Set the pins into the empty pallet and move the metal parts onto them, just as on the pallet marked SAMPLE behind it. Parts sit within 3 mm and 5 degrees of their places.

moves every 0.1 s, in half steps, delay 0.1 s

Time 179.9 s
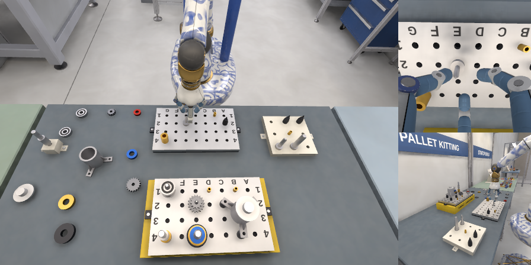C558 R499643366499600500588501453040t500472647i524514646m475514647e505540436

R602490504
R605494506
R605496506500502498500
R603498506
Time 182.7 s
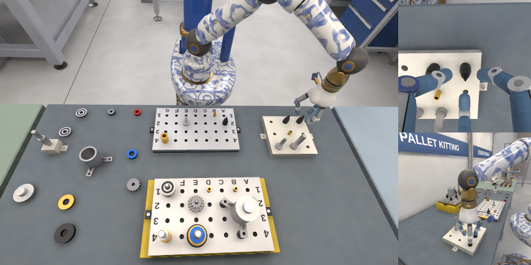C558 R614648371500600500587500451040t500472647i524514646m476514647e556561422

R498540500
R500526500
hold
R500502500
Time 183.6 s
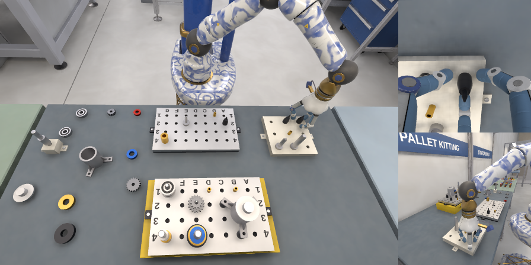C558 R614657371500600500587500451036t500474647i523513647m478513647e558563421

Rt500505500i496498500m505497500
Rt500505500i496498500m505497500
Rt500505500i496498500m505497500
Rt500505500i496498500m505497500
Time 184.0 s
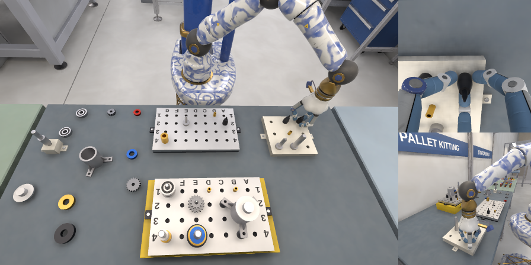C558 R614657371500600500587500451023t500481647i518510647m483509647e558563421

Rt500505500i496498500m505497500
Rt500501500i499500500m502499499
Rt500507497i492495496m509495495
Rt500513493i484490490m517490489
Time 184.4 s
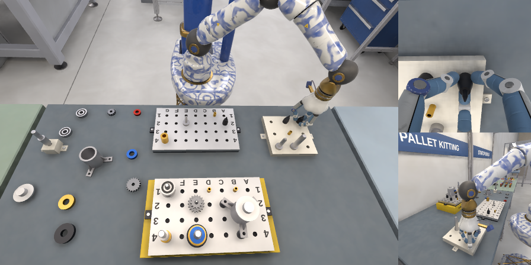C558 R614657371500600500587500451019t500483647i516510647m486508648e558563421

Rt500518490i478487486m522487485
R498492500t500517491
R500480500
R498464500
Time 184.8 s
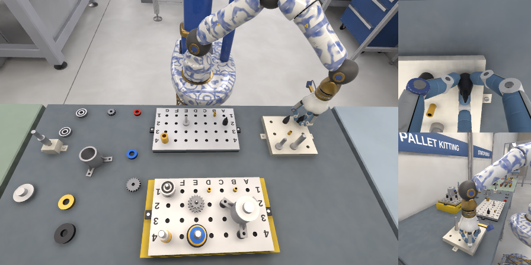C558 R614656371500600500587500451016t500485646i515508646m487507646e558563421

R498450500
R484440499
R462434498
R436440496
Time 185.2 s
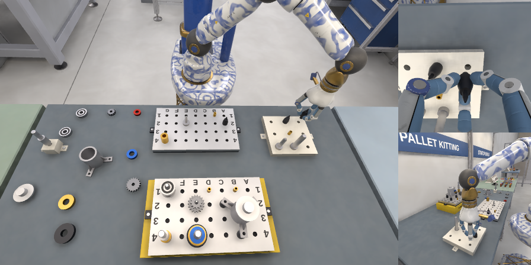C558 R611645371500600500587500451016t500485646i515508646m487507646e554560423

R416454495
R404472496500502500500
R396486496500504502500
R396492496
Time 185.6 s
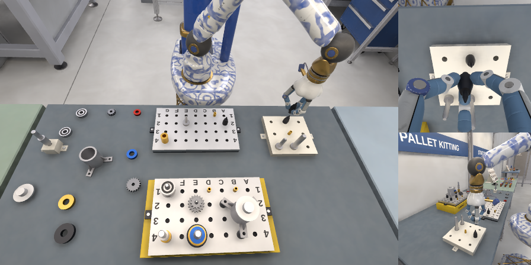C558 R593637370501600500587499450016t500485646i515508646m487507646e541550426

R395496494502502502500
R393498494502504502500
R395500494
R396500496500502502500
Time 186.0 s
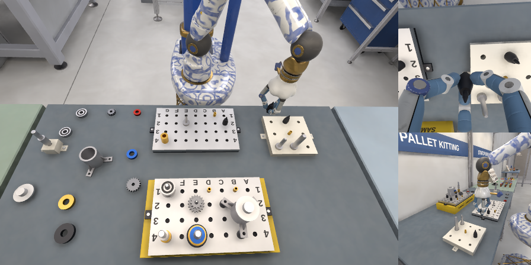C558 R570636369500600500585500448016t500485646i515508646m487507646e527544430

R396500496500504502500
R396498496
R397498494
R397502494500504502500
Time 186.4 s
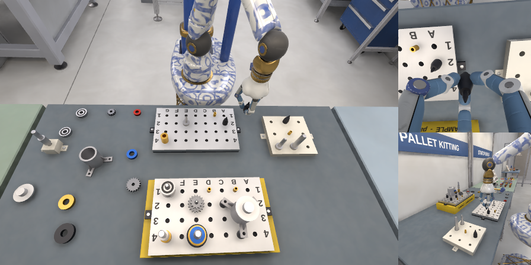C558 R548636368500600500585500447016t500485646i515508646m487507646e515541434

R396506496
R398514496502502502500
R404526496502502502500
R418540495
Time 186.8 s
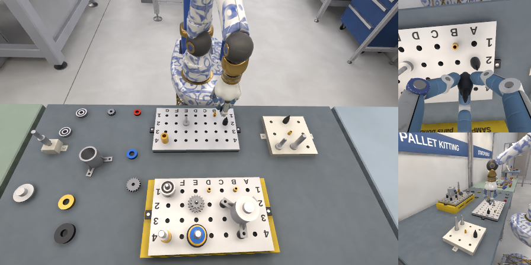C558 R525639367500600500583500445016t500485646i515508646m487507646e508540437

R438554498500502502500
R462556498
R482544499
R494526500i479489487m520488487e517502487
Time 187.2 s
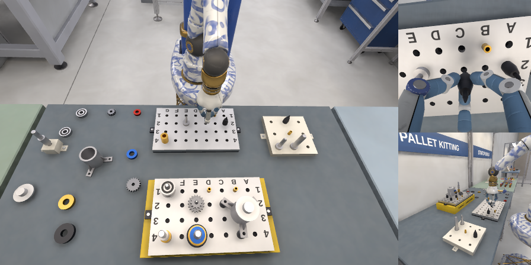C558 R514650366500600501583501444016t500485646i515508646m487507646e509541433

hold
hold
hold
R500504498498500498500
R500508498
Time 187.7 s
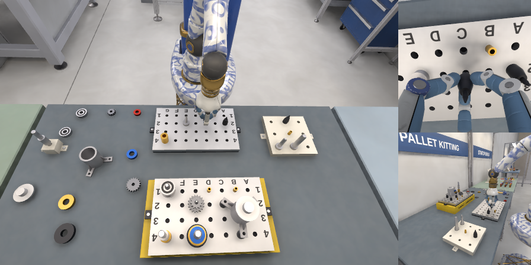C558 R513652366499600501583501444016t500485646i515509646m487507646e512541431

R500508500
R500508500
R500508500
R500508500
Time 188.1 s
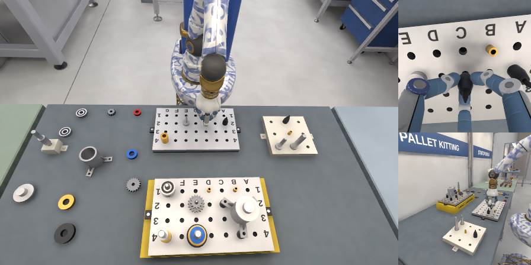C558 R513654366500600500583500444016t500485646i515509646m487507646e512541430

R500510500
R500512500
R500510500
R500506500
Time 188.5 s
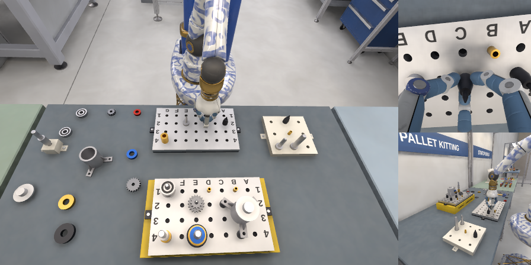C558 R513656366500600500583500444016t500485646i515509646m487507646e514542428

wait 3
R498500500t500508496i489494494m511494494
Rt500499500i499500500m501500500
Ri501500500m499500500
Rt500498500i501501500m499500500
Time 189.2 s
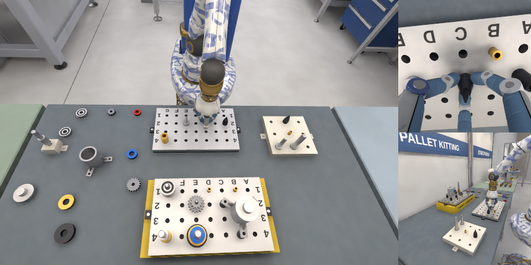C558 R513657366500600500583500444018t500483646i516509646m486508647e514542428

R500500500t500498500i501501500m498501500
Rt500498500i502501500
Rt500494500i506503500m493504500
Rt500494500i505503500
Ri503502500
hold
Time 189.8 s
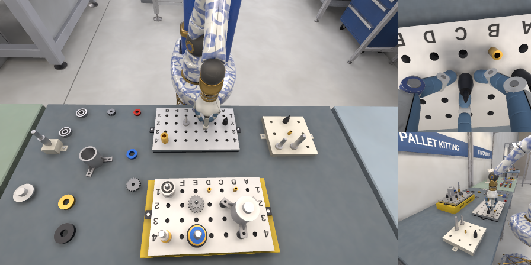C558 R513657366500600500583500444031t500477646i521512647m480511647e514542428

hold
hold
R500484500
R500466500
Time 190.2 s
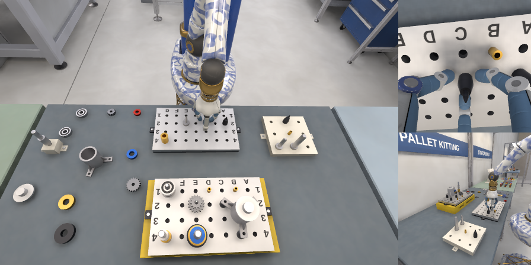C558 R513657366500600500583500444034t500475646i522513647m478513647e514542428

R502450500
R510440495
R535442488
R563452482
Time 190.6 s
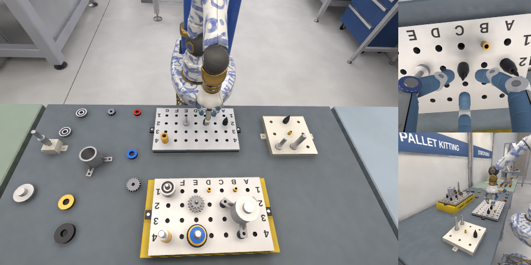C558 R515645365500600499583499444034t500475646i522513647m478513647e509540434

R585464475
R594474470500500500500
R600480470
R603484472
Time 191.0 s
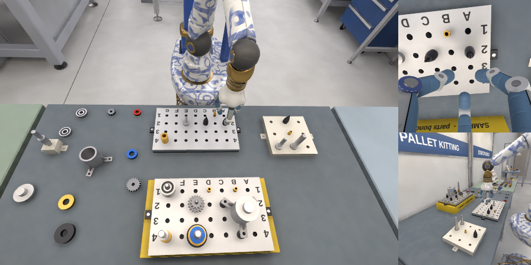C558 R534638360500600500583500444034t500475646i522513647m478513647e514541432

R602486470500498500500e560518472
R602488470e564522472
R600488470e560524470
R600486470e558526469
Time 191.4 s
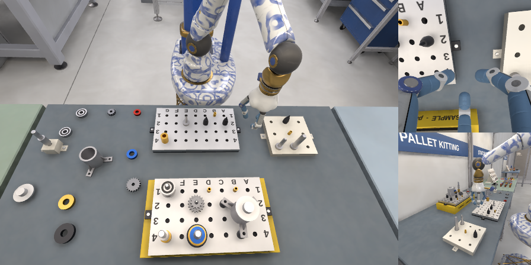C558 R556635354499600500583501445034t500475646i522513647m478513647e526545425

R600488470e558532469
R600488470500498498500
R600490468
R600494468
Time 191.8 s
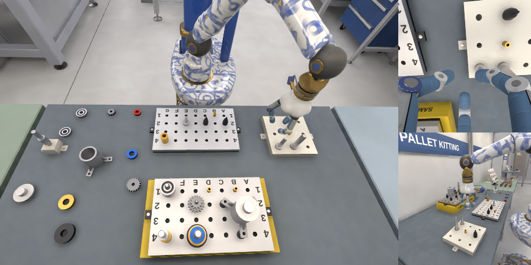C558 R578632347499600501584501445034t500475646i522513647m478513647e540552418

R594502470
R583510475
R555518483
R527522490
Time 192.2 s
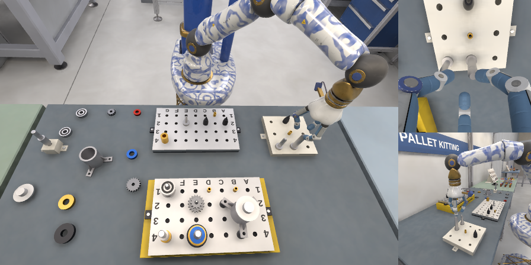C558 R598633342499600501584501446034t500475646i522513647m478513647e552564409

R510514495
R502504498
hold
hold
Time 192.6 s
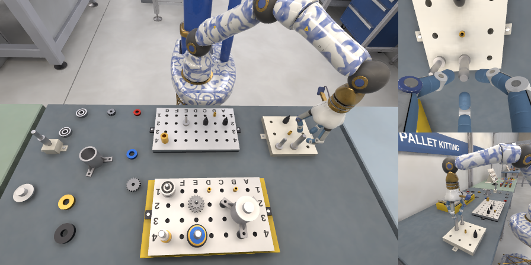C558 R600635341499600501584501446034t500475646i522513647m478513647e554567407

R498520498
R496542498498498498500
R496558500
R498562502e514510501
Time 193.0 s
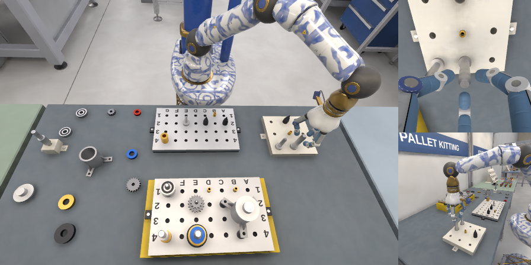C558 R599641341500600500584500446034t500475646i522513647m478513647e554567407

R500554500
R498536500
R498516500
hold
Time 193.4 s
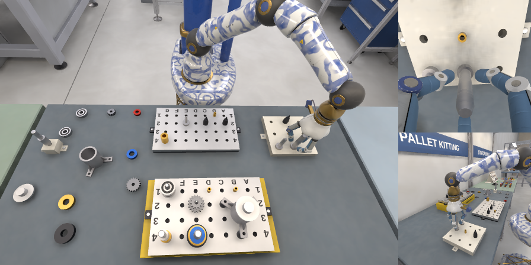C558 R599651341500600500584500446034t500475646i522513647m478513647e556569407

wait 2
Rt500502500i498498500m503498500
Rt500505500i496497500m505497500
hold
Rt500505500i495498500m505497500
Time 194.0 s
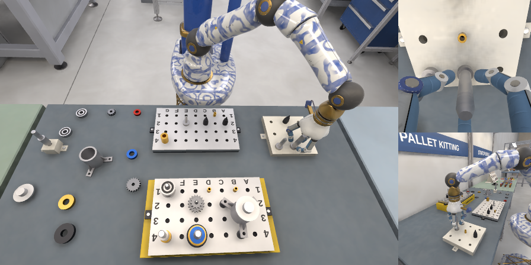C558 R599652341500600500584499446030t500477646i520512647m480511647e556569407

Rt500505500i495498500m505497500
Rt500505500i495498500m505497500
Rt500505500i496497500m505497500
Rt500505500i500499500m505497500
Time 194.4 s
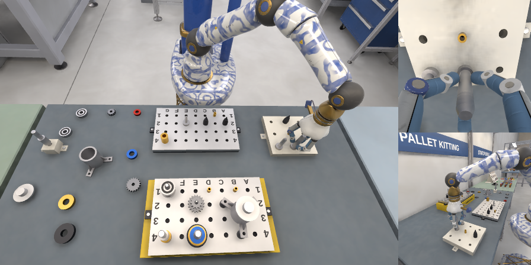C558 R599652341500600500584499446018t500484646i515509647m486508647e556569407

Rt500503498i495497497m505497497
Rt500509495i486492492m513493492
Rt500512493i483490490m516491489
Ri484491491
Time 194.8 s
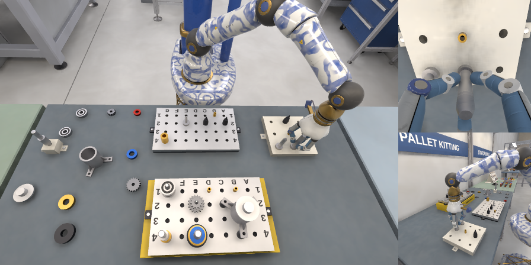C558 R599652341500600500584499446014t500485646i514508647m488507647e556569407

R500496500m515492491
R500486500
R498470500
R498454500
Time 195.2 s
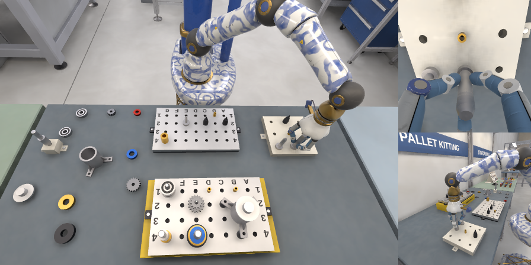C558 R600651341500600500584499446013t500486646i514508646m488507646e556569407

R494440500
R482426501t500513494i482490490m516490490
R462420502t500514493i480489488m518489488
R438428502t500516491i479488486m520488486
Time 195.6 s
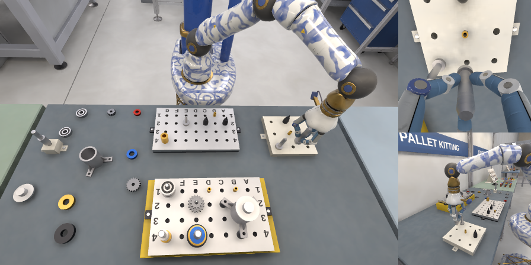C558 R598639341501600499584499446013t500486646i514508646m488507646e553565409

R420444505
R408464505
R400478506i479488487e451462525
R394490506502498502500e453466525
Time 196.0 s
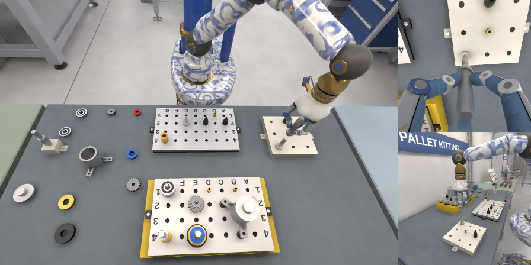C558 R581626342501600499584499446013t500486646i514508646m488506646e542555413

R394496506
R396498506
R396498506
R396496506
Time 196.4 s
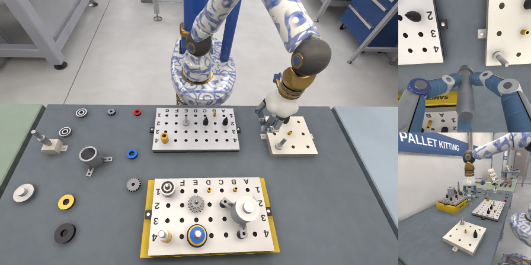C558 R559625343501600500585499447013t500486646i513508646m488506646e531548418

R396496504500498500500
R396498504
R396498506
R396498506502500502500
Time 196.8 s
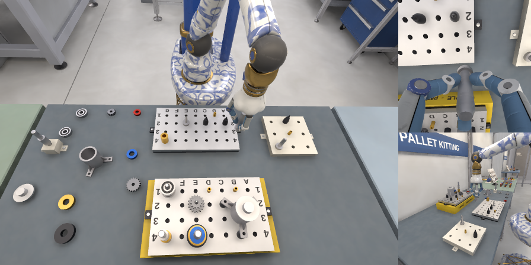C558 R536625343501600499585498448013t500486646i513508646m488506646e521544422

R396500506
R398508504
R400518506
R410534505500498502500e493504486
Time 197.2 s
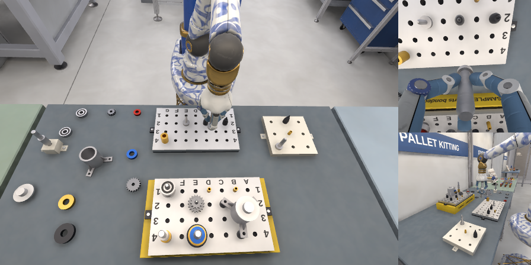C558 R513626345501600500585499448013t500486646i513508646m488506646e515543423

R422552505e501508478
R444564503m521489486e504510470
R464570502
R484556501
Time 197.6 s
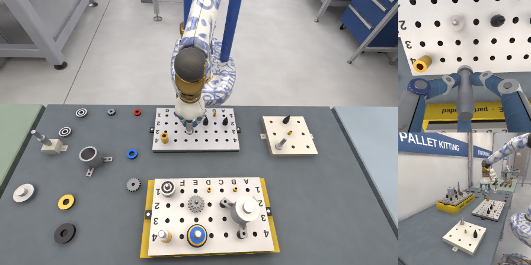C558 R496637345500600500586500449013t500486646i513508646m488506646e514544418

R494538500
R500518502
hold
hold
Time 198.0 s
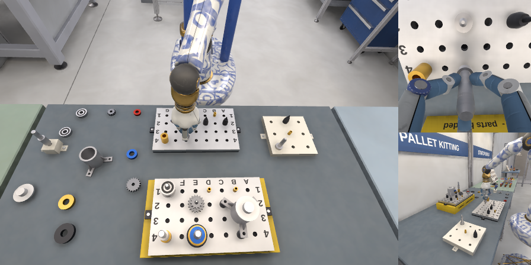C558 R494647345500600500586500449013t500486646i514508646m488507646e515546414

hold
R500500498500500498500
R498504498500500496500
R498506498
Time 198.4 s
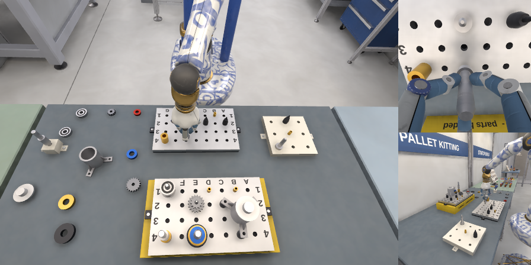C558 R494647345500600500586500449013t500486646i514508646m488507646e515546414

R500508500
R502508500
R500506500
R500510500
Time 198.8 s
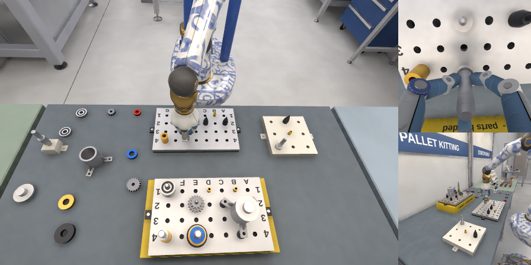C558 R494649345501600500586499449013t500486646i514508646m488507646e515547413

R500514502
R500510500
R500504500
hold
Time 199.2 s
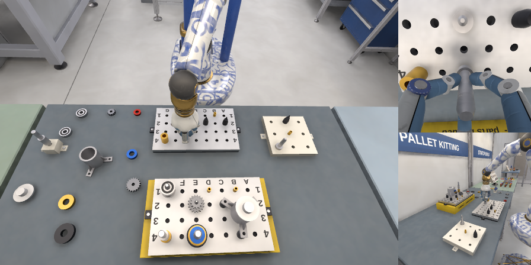C558 R494651345501600500586499449013t500486646i514508646m488507646e515547411

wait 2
Rt500508496i489493494m511494494
Rt500500499i499500500m501500500
Rt500499500i501500500m499500500
Rt500499500i501501500m499501500
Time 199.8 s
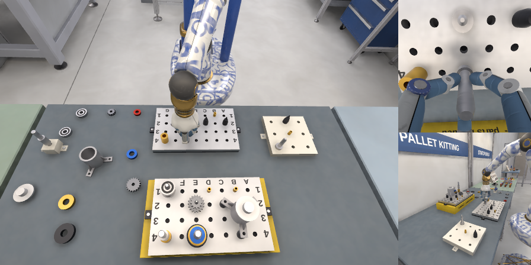C558 R494651345501600500586499449014t500485646i514508647m488507647e515547411

Rt500499500i501501500m499501500
Rt500498499i502501499m498501499
Rt500493500i505503499m493504499
Rm494504500
Ri503502501
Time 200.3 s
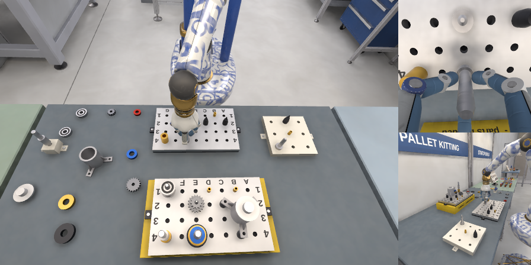C558 R494651345501600500586499449025t500479646i518511646m483510646e515547411

hold
hold
Rm499500500
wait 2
R500486500
R500468500
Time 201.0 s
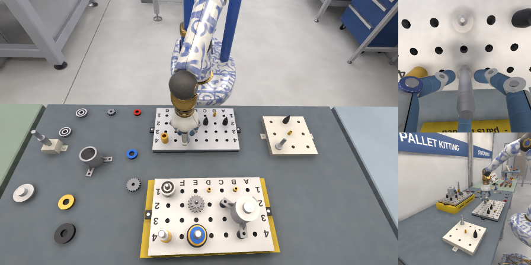C558 R494651345501600500586499449031t500477646i520512647m480512647e515547411

R500446500
R502432500
R516436501
R534452504
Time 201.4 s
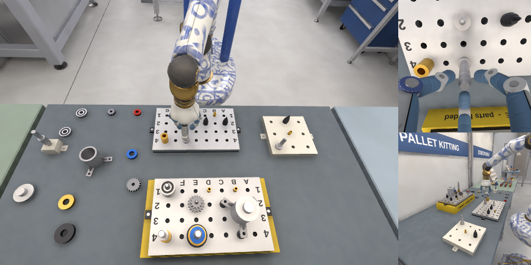C558 R494639345502600499586498448031t500476646i520512647m480512647e513545417

R564472506
R589486509
R601498510
R605506510500498500500
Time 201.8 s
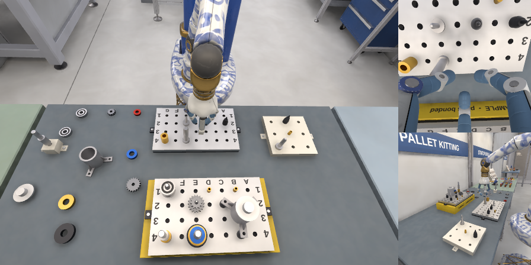C558 R510633347501600500586499448031t500476646i520512647m480512647e514543423

R605510510
R605510512502498500500e534506500
R605512512
R605512510500498500500
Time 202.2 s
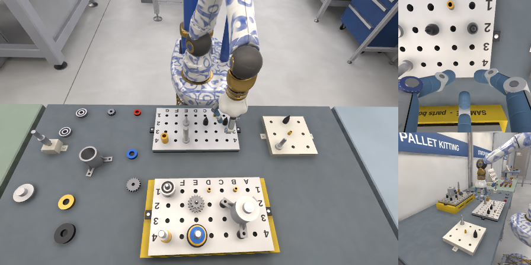C558 R533636349500600500586500450031t500476646i520512647m480512647e519543424

R603512510
R605512512
R605512512500498500500
R603512510
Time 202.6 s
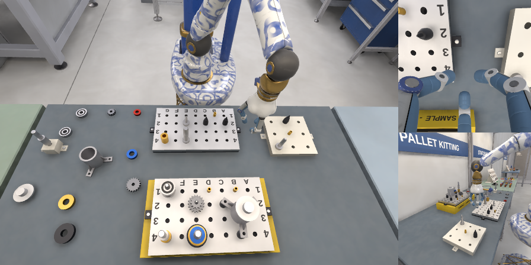C558 R556638352500600500587500450031t500476646i520512647m480512647e527546423

R603512510500498498500
R605512510e554524493
R603516510498498498500
R601524510
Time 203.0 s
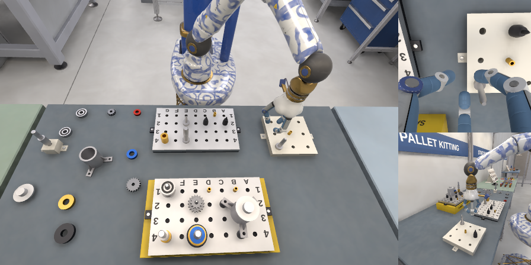C558 R579641354500600501587501451031t500476646i520512647m480512647e538551420

R593532509
R579540507
R548540505
R520532501
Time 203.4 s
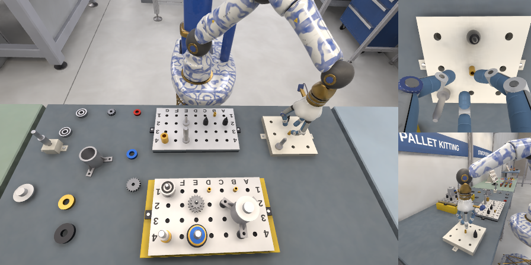C558 R597649356499600500588501452031t500476646i520512647m480512647e550558417

R504518500
R500506500500500500500
R500500500
hold
